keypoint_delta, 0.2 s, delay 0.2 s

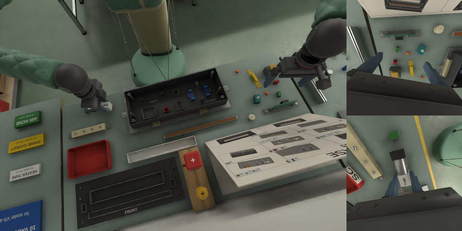R -340 622 279, 0 100 1, -5 -1 100, 29. L 349 563 315, 0 100 0, -100 0 2, 110. Camera 665, -8 94 34, 100 8 0

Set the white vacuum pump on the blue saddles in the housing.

R576449511500499528501500470 L501499501
